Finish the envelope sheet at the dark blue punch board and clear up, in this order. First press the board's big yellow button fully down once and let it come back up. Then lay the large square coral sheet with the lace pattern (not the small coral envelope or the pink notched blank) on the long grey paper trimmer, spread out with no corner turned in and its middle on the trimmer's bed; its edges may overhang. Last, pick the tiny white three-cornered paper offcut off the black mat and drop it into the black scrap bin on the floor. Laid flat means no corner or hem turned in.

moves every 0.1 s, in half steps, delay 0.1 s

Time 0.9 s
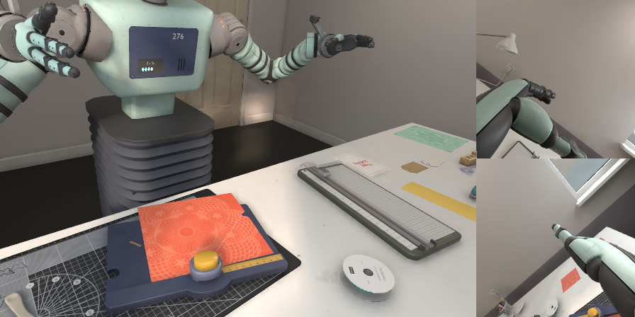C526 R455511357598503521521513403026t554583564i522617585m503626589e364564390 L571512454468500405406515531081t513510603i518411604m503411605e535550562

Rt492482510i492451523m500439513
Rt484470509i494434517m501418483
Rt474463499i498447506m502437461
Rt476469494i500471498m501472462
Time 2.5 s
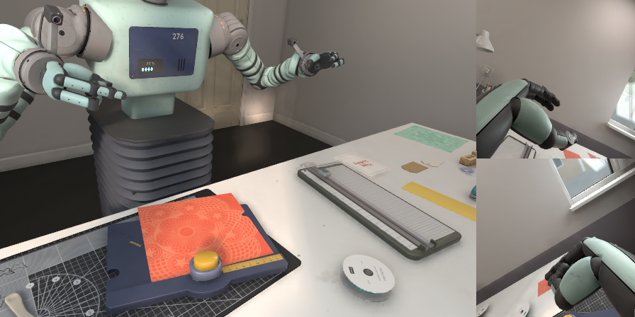C526 R462529354596526509509500400000t518537568i514540605m506537562e368569392 L552527450457509410417535543044t513487605i518432606m504429605e526558562

R528568489479512527500 L417560481500518473500
R530568489479514527500 L417560481500518473500t500507500e446546474
R531568491478514525500 L419558481502518472500e452532479
R531570491479512527500 L419560481502518472500e452530479
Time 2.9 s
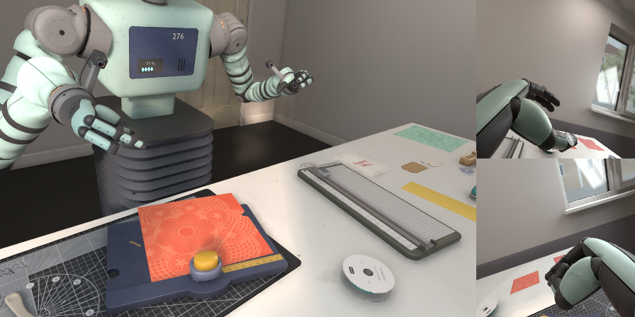C526 R469545351589545494501484401000t518537568i514540605m506537562e375576397 L534541446449518416431550552048t512491605i518430606m504430605e512571557

R528570489479512527500 L417562481502520472500e452526479
R526564490480512525500 L419562481504520472500e456522480
R525554492483512520500 L419560481502518472500e461516482
R519542494488508516500 L417562481502518472500e466512485
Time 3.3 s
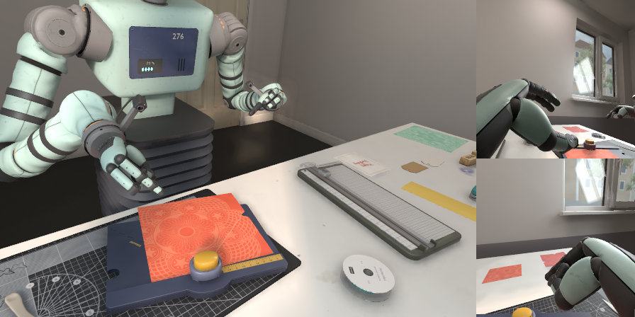C526 R476563347576560476497467406000t518537568i514540605m506537562e383582403 L514557440444532424453564561050t513492604i518430606m504430605e498578551

R511528497491506511500 L418564483502518472500e468512485
R506514498494504506500 L418562483502518472500e472510483
L419562481504518472500e476510482
L424558483503518474500e480508481
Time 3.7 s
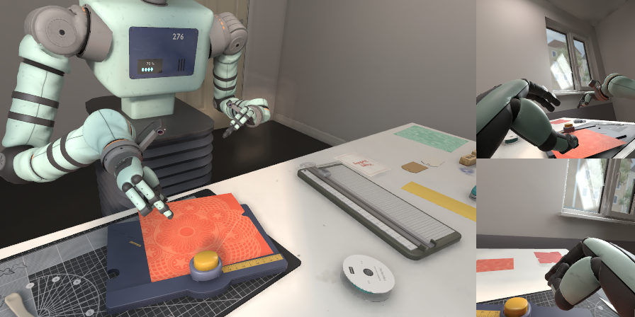C526 R479569346570564469496461408000t518537568i514540605m506537562e385583404 L496571436442544431475571566050t513492604i518430606m504430605e490580548

L433550487501516477500e482508482
L448538488503512482500
L465526494502508487500
L480514498
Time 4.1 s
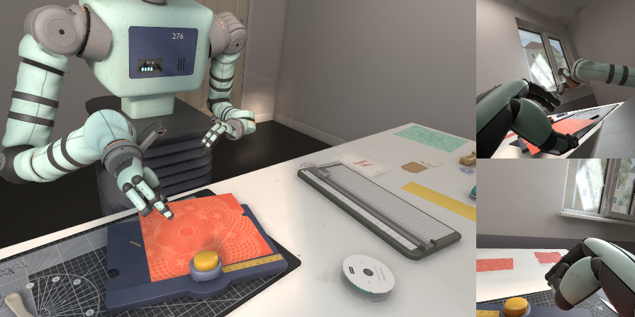C526 R478569346570564470495461408000t518537568i514540605m506537562e385583404 L483581433443552436491573568050t513492604i518430606m504430605e487581545

L492504500501502498500
hold
L501498502
hold
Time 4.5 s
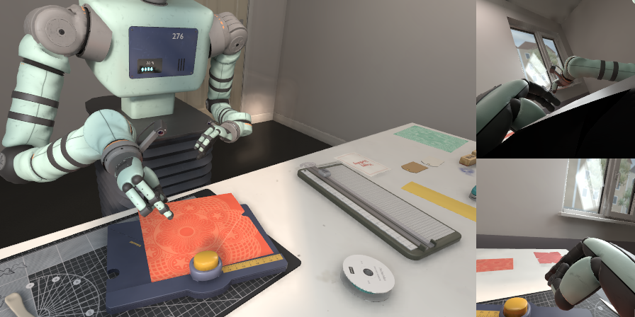C526 R478569346570564470495461408000t518537568i514540605m506537562e385583404 L481583433444555438495573569050t513492604i518430606m504430605e486581545

hold
R499496502
R499494502 L499496504
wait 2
R501498502 L500496500
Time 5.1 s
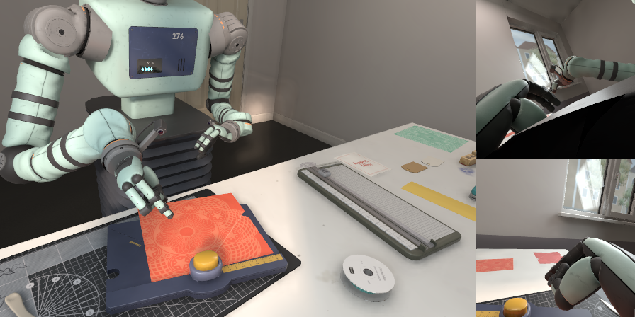C526 R478569346570564470496461408000t518537568i514540605m506537562e385583404 L481583433444555438495573569050t513492604i518430606m504430605e486581545

R510508499499498498500 L504496499499502498500
R520518498499496496500 L506494498497504497500
R534530496498494494500 L510492499496506495500
R544540493498492492500 L514490498496508493500
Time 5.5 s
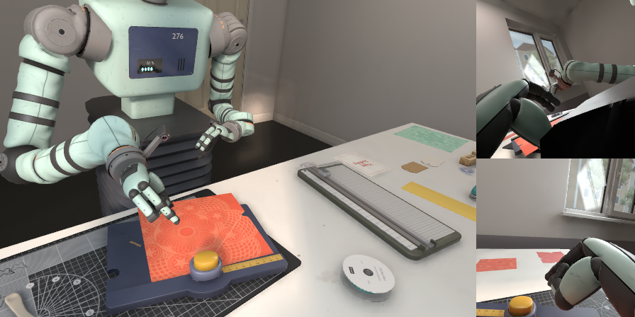C526 R483573345573562471497461408000t518537568i514540605m506537562e387583404 L482582433443555439498574568050t513492604i518430606m504430605e490582544

R546544492498490492500 L513490496496508493500
R540542494498492492500 L513490496496508495500
R526536496498494494500e513502500 L513488496496508495500
R512528498e504502501 L513488496496508493500
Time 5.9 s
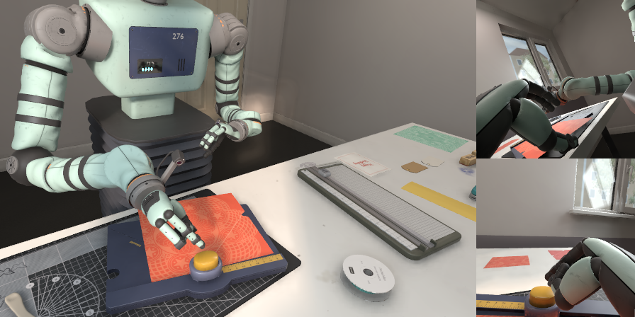C526 R492582344577558474500459409000t518537568i514540605m506537562e391584404 L485580432442556441505575566050t513492604i518430606m504430605e495583542

R502522501e502502506 L513490496496508493500
R499522502e500504508 L513490496496506493500
R498522501e500504508 L511490497496506495500
R498526501i500498500e502504508 L508494498497504497500
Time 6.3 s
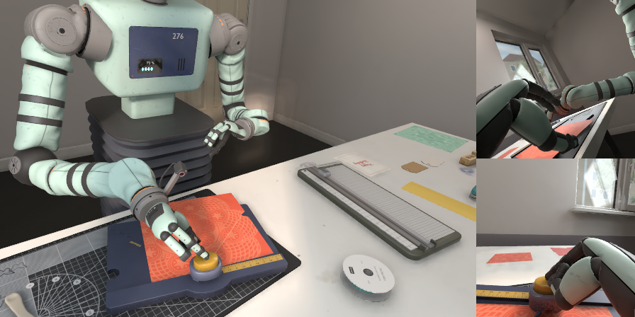C526 R492586344578557475500459409000t518537568i514541605m506537562e391584405 L488578431442557442512577563050t513492604i518430606m504430605e502584539

R499530498i500498499e502504508 L505498496499502498500
R501526496i500496499e504504505
L499498498
hold
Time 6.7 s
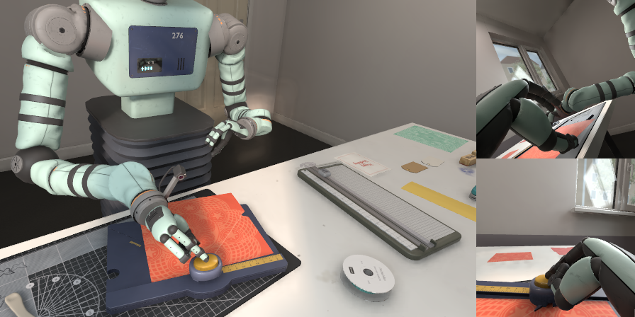C526 R492588345579556474500458409000t518537568i515543606m506537562e391585406 L489578431442557442514577562050t513492604i518430606m504430605e505584538

hold
Ri500494498
Ri500493498
Ri500492497
L502498493
Ri500492497 L501498489
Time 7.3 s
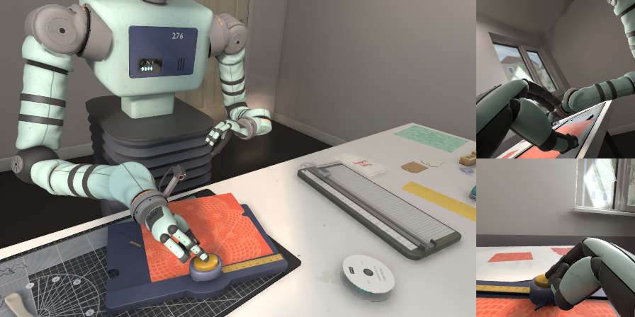C526 R492588344579556474500458409000t518537568i515543605m506537562e391585406 L489578431442557442514577562050t513492604i518430606m504430605e505584538

Ri500492497
hold
Ri501492497
L501500496
hold
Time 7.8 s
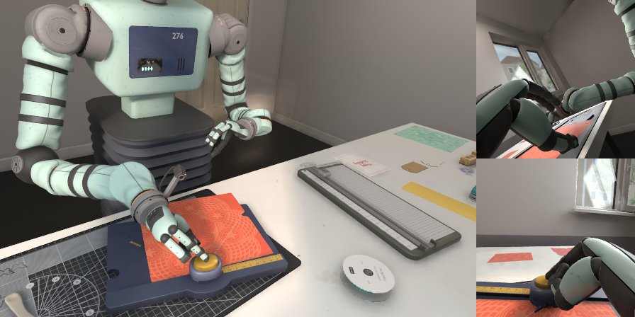C526 R492588344579556474500458409000t518537568i515542605m506537562e391585406 L489578430442557442514577562050t513492604i518430606m504430605e505584537

R501514496i501491497 L501498496
R501500496
R499480498
R500458500
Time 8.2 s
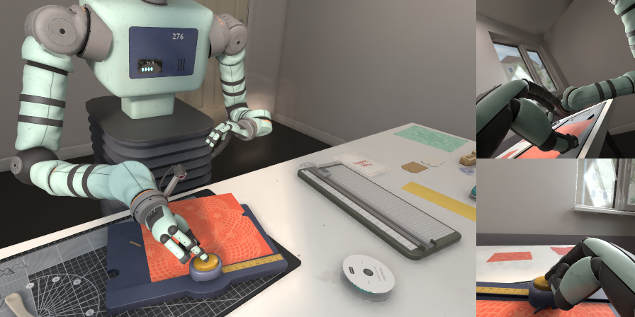C526 R492587344578557475500459409000t518537568i515540604m506537562e391585406 L489579430442557443514577562050t513492604i518430606m504430605e505584537

R498454501506492506500
R496462501509486510500i499501500e479462437
R498476499514480512500i499504501e475454430
R497484497517478516500i499503501e479448429
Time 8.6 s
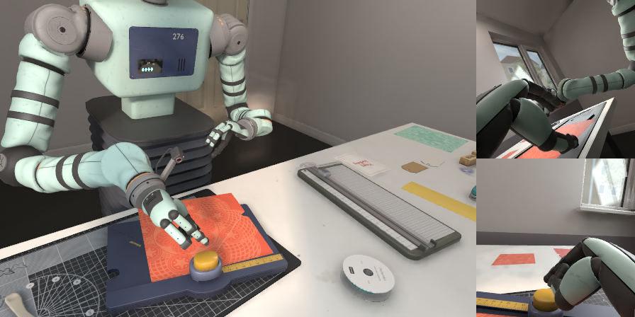C526 R492579344577562483509464407000t518537568i515536603m506537562e389581398 L489578430442557442514577562050t513492604i518430606m504430605e505584537

R497486497518476518500i500503501
R497488497518476518500i500500501
R497488497515480514500i500501500
R498490499512486511500
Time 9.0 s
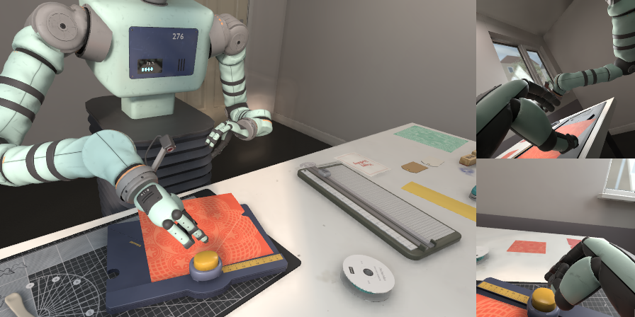C526 R492577343569572505529478407000t518537568i515540604m506537562e384569383 L489578429442557443514577562050t513492604i518430606m504430605e505584537

R498494501508492506500i500501500
hold
Ri500501501
hold
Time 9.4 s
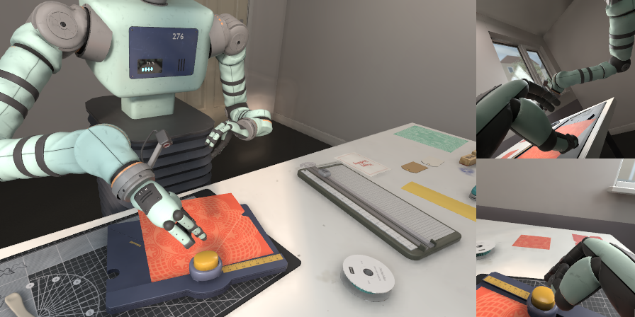C526 R491577343566574511534484407000t518537568i515538604m506537562e383563378 L489578429442557443514577562050t513492604i518430606m504430605e505584538

hold
R501498502t499501504i499506502m500500502
Rt498496521i499521505m499502515
Rt496477535i500536503m498517534
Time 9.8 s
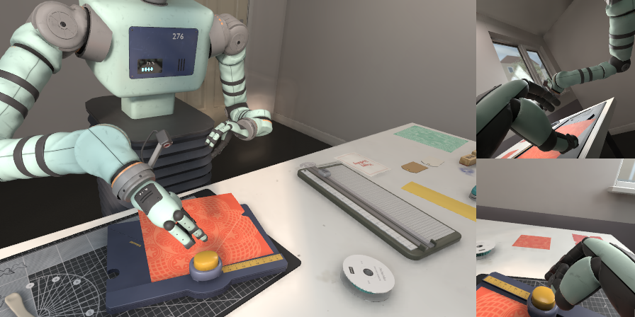C526 R492577343566574511534484407000t518537570i515543605m506536564e384563378 L489578429442557443514577562050t513492604i518430606m504430605e505584538

Rt496457530i502541498m498538539
Rt497459516i504530497m499546527
Rt499472502i503517496m500537509
Rt499488498m500520500
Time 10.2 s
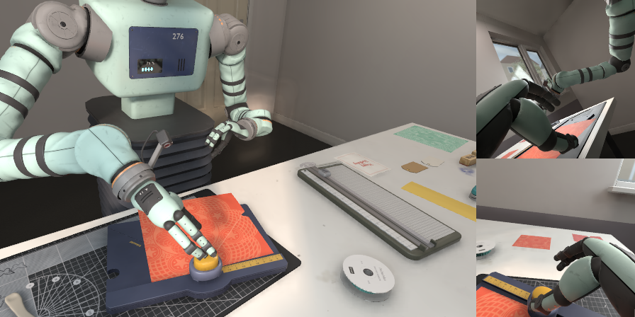C526 R492577343566574511534484407077t513494605i517586605m503581607e384563378 L489578429442557443514577562050t513492604i518430606m504430605e505584538

Rm500509499
Rt500503501i500497501m500499500
R501506502502502501500t500506501i500492501m500493500
R505518503506508500500t500504501i500492501m500490500
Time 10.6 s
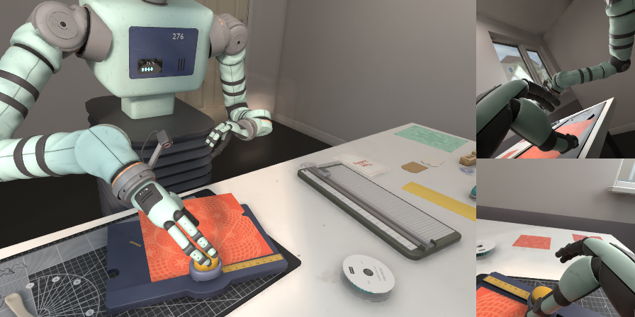C526 R492577343566574511534484407081t513492604i517587605m503587606e384563378 L489578429442557443514577562050t513492604i518430606m504430605e505584538

R507532504509512502500t500505500i500495500m500496500
R509542503511514503500t500504500i500497500m500497500
R507542502509510502500
R503536503504504501500t500505501i500495501m500497500
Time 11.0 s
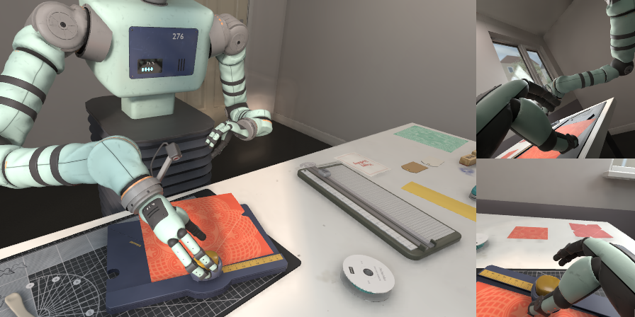C526 R494585343566574511526492404069t513499605i517579605m503580606e387567381 L489578429442557443514577562050t513492604i518430606m504430605e505584538

R499528502t500499500i501500500m500499500
R499518502t500506500i500496500m500498499
R498508501t500516500i500490500m500495500
Rt500497499i500502500m500501500
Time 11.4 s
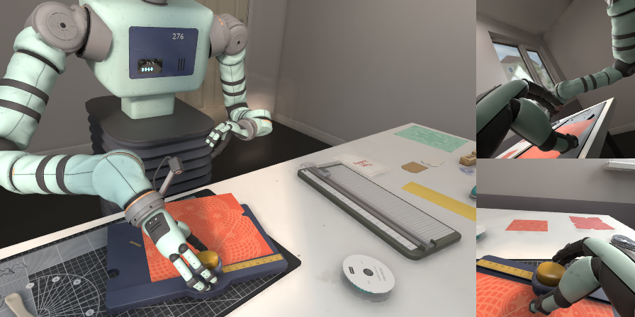C526 R494591344566574512525493403057t513506605i518573606m503577605e388570384 L489578429442557443514577562050t513492604i518430606m504430605e505584538

Rt500494499m500502500
Rm500503500
Rt500500499i500501499m500499500
Rt500505500i500497499m500495500
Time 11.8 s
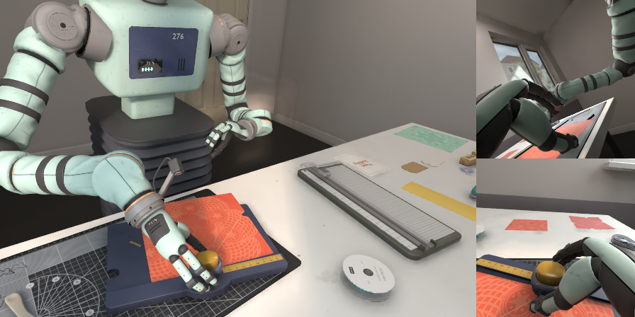C526 R494591344566574512525493403065t513501604i518578606m504578605e388570384 L489578429442557443514577562050t513492604i518430606m504430605e505584538

Rt500506500i500496500
Rt500506500i500494500m500495500
Rt500505500i500494500m500495500
Rt500505500i500495500m500495500
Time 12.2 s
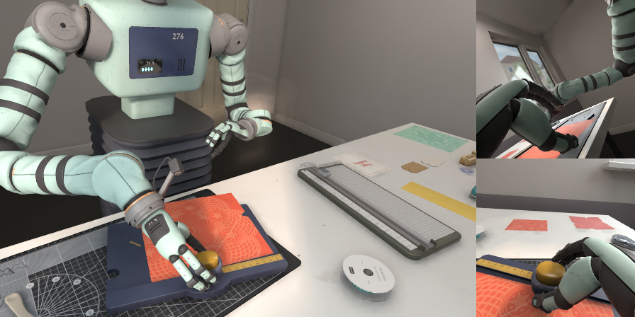C526 R494591343566574512525493403051t513508604i518571605m504572605e388570384 L489578429442557443514577562050t513492604i518430606m504430605e505584538

Rt500505500i500495500m500495500
Rt500504500i500495500m500495500
Rt500504500i500495500m500495500
Rt500499500i500495500m500495500
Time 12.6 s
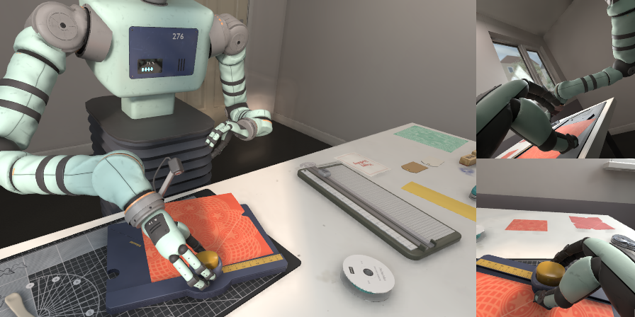C526 R493591344566574512525493403043t513512604i518566605m504568605e388570384 L489578430442557443514577562050t513492604i518430606m504430605e505584538

Ri500501500m500495500
Rt500508499i500496499m500498499
Rt501520497i500489498m500495499
Rt502529493i499482496m500492498
Rt502527493m500491498
Rt501522495i499485497
Rt501520496i500486498m499492499
Rt501523495i500484497m499492498
Rt502526493i499482496m500491498
Rt502527493
hold
R499498502
hold
R494498508
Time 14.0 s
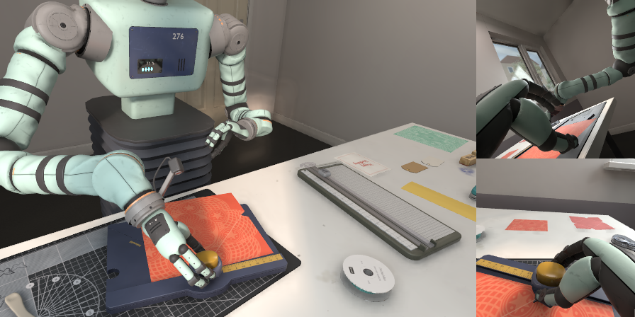C526 R494591344566574512525493404038t513514604i517564605m504565605e388570384 L489578430442557443514577562050t513492604i518430606m504430605e505584537

R488498516500498500500
R481498527500494500500
R475498535500492500500
R470498540502492499500e462494507
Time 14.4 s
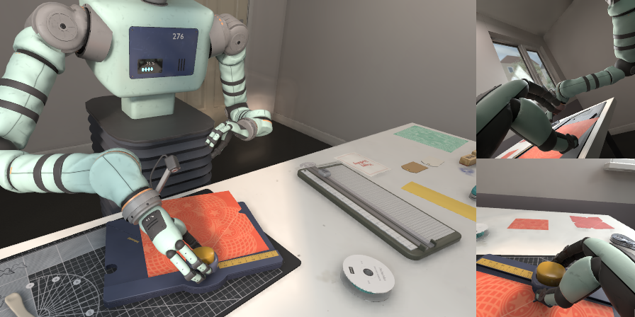C526 R491591347566574513527492404038t513514604i517564605m504565605e385570385 L489578429442557443514577562050t513492604i518430606m504430605e505584537

R469498541500492500500
R469498543500490500500
R469498543500490500500
R472498540502492499500
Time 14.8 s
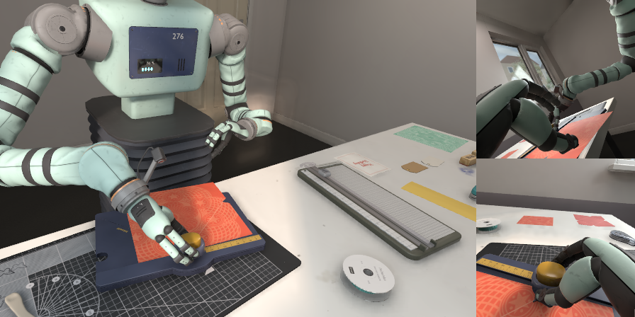C526 R485591355565574517533492406038t513514604i517564605m504565605e376570387 L489578430442557443514577562050t513492604i518430606m504430605e505584538

R475498535502492499500
R481498527500494500500
R489498518500496500500t501524494i500483496m500492498
R495498510i500484496
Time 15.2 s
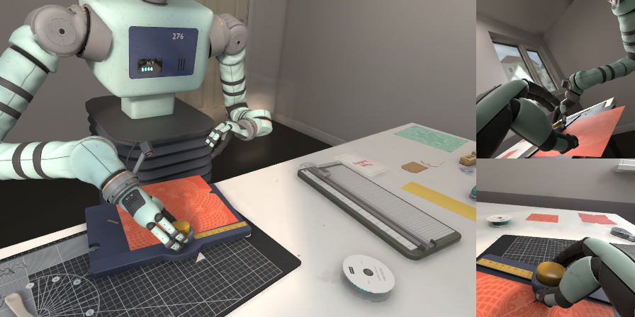C526 R479591363564574520538492408038t513514604i517564605m504565605e369568390 L489578429442557443514577562050t513492604i518430606m504430605e505584537

Rt500522495i500485497m500493499
hold
Rt501525494i500484496m500492498
Rt501527493i500482496m500491498
Rt501526493i500483496 L499500502498500499500
Rt500520495i499486497m500493498 L497506503493500498500
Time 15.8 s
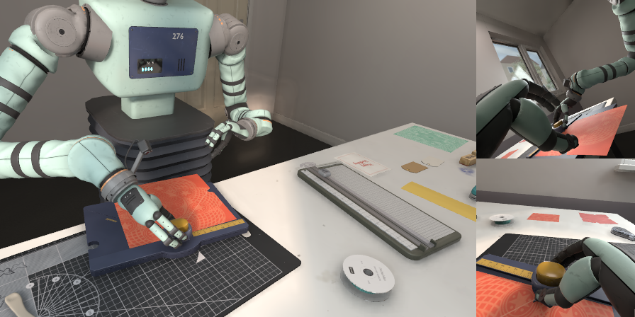C526 R479591364564574521538493408038t513514604i518564605m504565605e369568390 L489578429442557443514577562050t513492604i518430606m504430605e505584537

Rt501523494i499485496m500492498 L493512504486502496500
Rt501526493i499483496 L489520505481504493500
Rt500521496i500487497m499494499 L487526504476504490500
Rt500519496 L485530505474506489500
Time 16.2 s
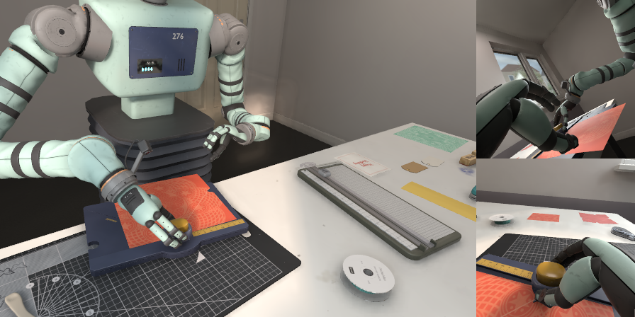C526 R479591364564574521538493408038t513513604i518564605m504564605e369568390 L488581430443554438518582554050t513492604i518430606m504430605e501585538

L484530501476506489500
Rt501522495i499485497m500493499 L482526495479504492500
Rt501525494i499484497m500492499 L479524487486502494500
Rt501528493i499482496m500491498 L480522481493502496500e502506480
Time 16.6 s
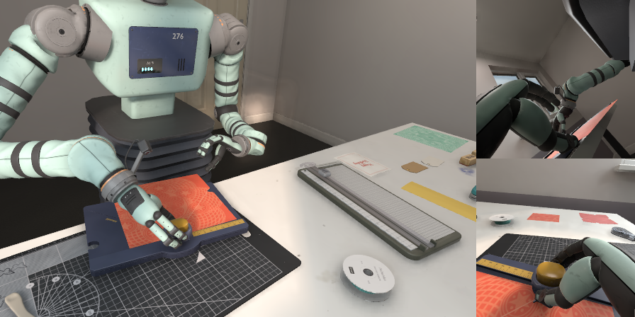C526 R479591364564574521538493408039t513513604i518564605m504565605e369568390 L484588429444545431526589537050t513492604i518430606m504430605e494586535

L478518475e509508481
L477516473e508508479
L478516475e513506481
L481512479e520504483
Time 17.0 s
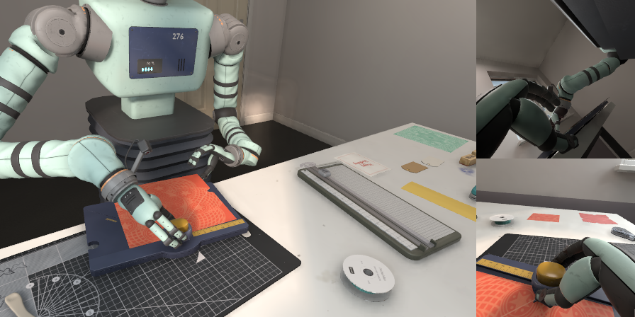C526 R479591364564574521539493408038t513514604i517564605m504564605e369568390 L479593423444544430527590534050t513492604i518430606m504430605e495588529

L487508485e519502488
L491504490e514502492
L494500495e509500495
Le504500499
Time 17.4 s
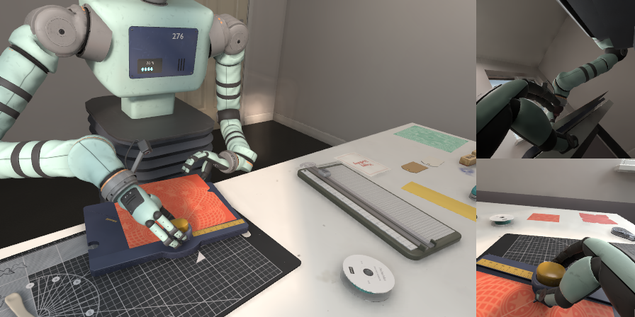C526 R479591364564574521539493408038t513514604i517564605m504564605e369568390 L476595420444544430527590534050t513492604i518430606m504430605e498588528

hold
L501498502
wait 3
L500498506
hold
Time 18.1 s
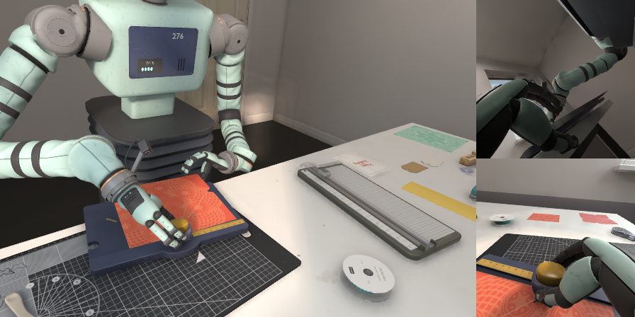C526 R479591364564574521539493408038t513514604i517564605m504564605e369568390 L476595420444544430527590534050t513492604i518430606m504430605e498588527

L499496504
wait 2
Lt500498500m500501500
Lt500494500i500503500m500505500
hold
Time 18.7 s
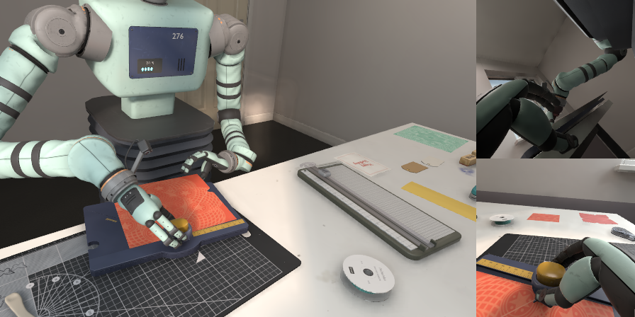C526 R479591364564574521539493408038t513514604i517564605m504564605e369568390 L476595420444544430527590534049t513491604i518430606m504430605e498588528

Lt500495500i500504500m500505500
Lt500496500i500505500m500505500
Lt500496500i500506500m500505500
Lt500496500i500506500m500505500
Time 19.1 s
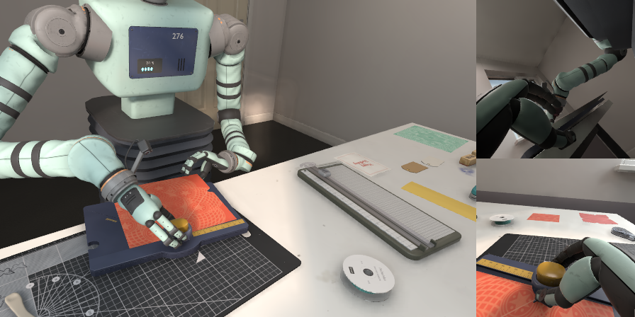C526 R479591364564574521539493408038t513514604i517564605m504564605e369568390 L476595420444544430527590534037t513485604i518435606m504437605e498588528

Lt500496500i500507500m500505500
Lt500496500i500507500m500505500
Lt500496500i500507500m500505500
Lt500496500i500507500m500505500
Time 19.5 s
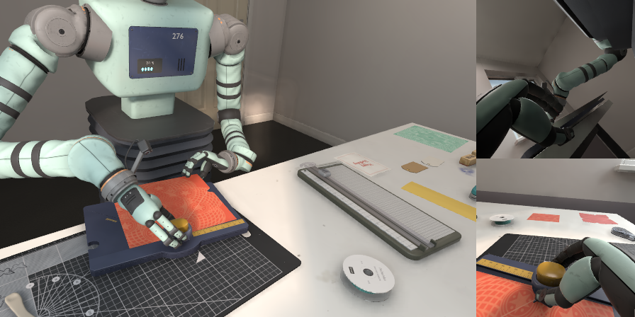C526 R479591364564574521539493408038t513514604i517564605m504564605e369568390 L476595420444544430527590534026t513481604i518442606m504442605e498588528

Lt500496500i500507499m500505500
Lt500496500i500507499m500506500
Lt500495500i500507500m500506500
Lt500495500i500505500m500506500
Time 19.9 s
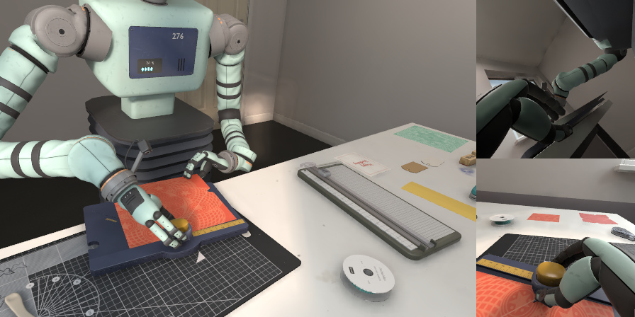C526 R479591364564574521539493408038t513514604i517564605m504564605e369568390 L476595420444544430527590534013t513476605i518452605m504450606e498588528

Lt499495500i500506500m500506500
Lt499495500i500506499m500506500
Lt500495500i500506499m500506500
Lt500495500m500506500
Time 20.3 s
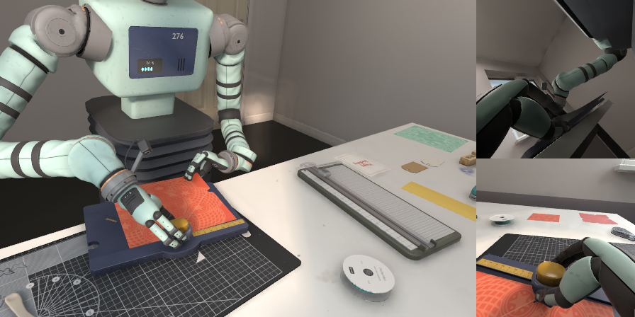C526 R479591364564574521539493408038t513514604i517564605m504564605e369568390 L476595420444544430527590534002t513471605i518457606m504456606e498588528

Lt500494500m500505499
Lt500493499
Lt500493499i500501499
Lt501491497i499504498m500504498
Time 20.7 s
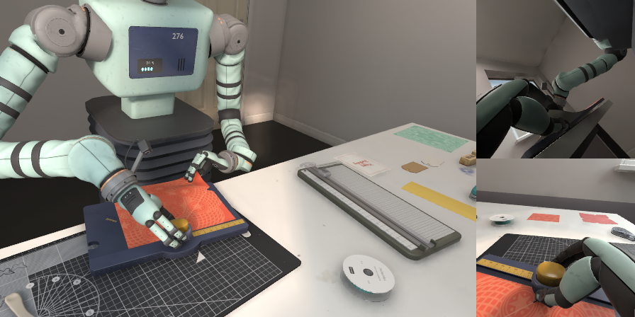C526 R479591364564574521539493408038t513514604i517564605m504564605e369568390 L476595420444544430527590534000t512469606i518459605m503460606e498588528

Lt501487495i499508497m500506497
Lt501485494i498510496
Lm501506497
hold
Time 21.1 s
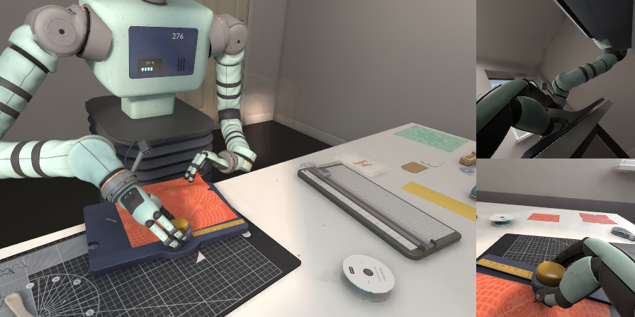C526 R479591364564574521539493408038t513514604i517564605m504564605e369568390 L476595420444544430527590534000t512468605i518459605m502461606e498588528

Rt500527492
L501496502
L501494502
hold
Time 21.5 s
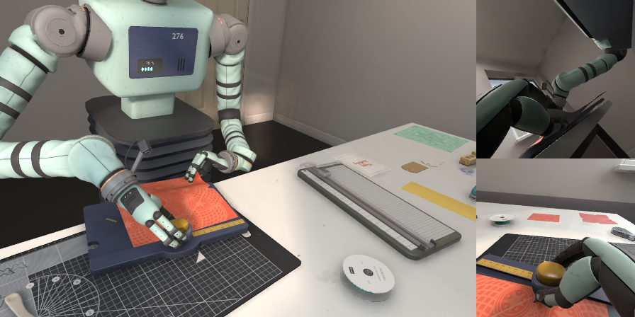C526 R479591364564574521539493408038t513514604i517564605m504565605e369568390 L476595420444544430527590534000t512467605i517459605m503462606e498588528

hold
L501496502
hold
L501496502
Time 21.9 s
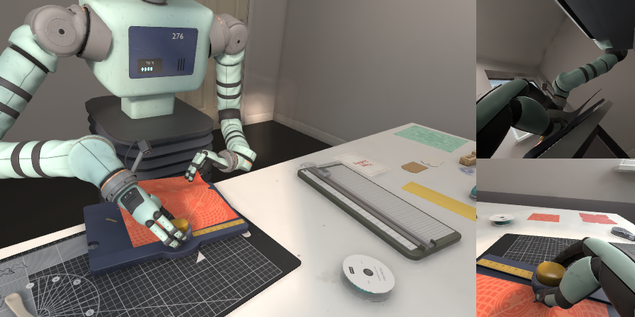C526 R479591364564574521538493408038t513514604i517564605m504565605e369568390 L476595420444544430527590534000t512467605i517459605m503462606e498588528

hold
L501496502
hold
L501496502
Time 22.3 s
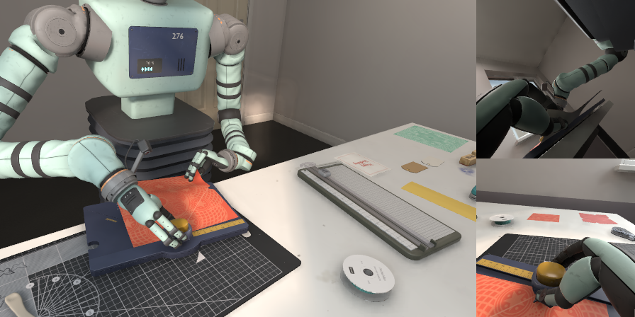C526 R479591364564574521538493408038t513514604i517564605m504565605e369568390 L476594420444544430527590534000t512467605i517459605m503462606e498588528

L501494502
hold
hold
hold
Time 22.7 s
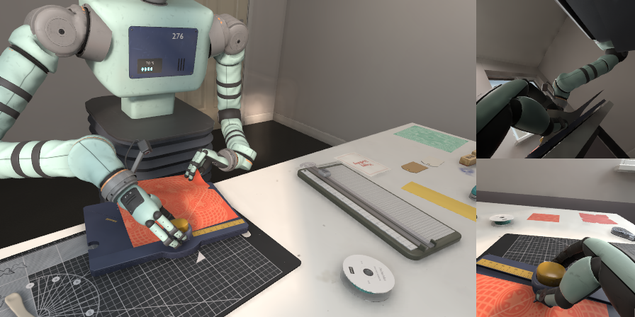C526 R479591364564574521538493408038t513514604i517564605m504565605e369568390 L476594420444544430527590534000t512467605i517459605m503462606e498588528

L501494504
L504492507
L509490516500504500500
L513486523500506500500
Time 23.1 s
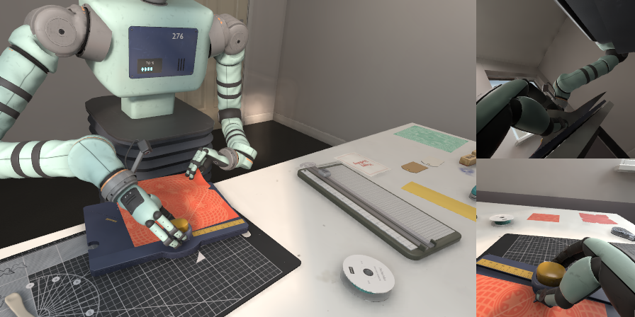C526 R479591364564574521538493408038t513514604i517564605m504565605e369568390 L477593421444544430528590534000t512467605i517459605m503462606e499588529

L524478524498504501500
L534470523
L547458517498496501500
L559448509496490501500
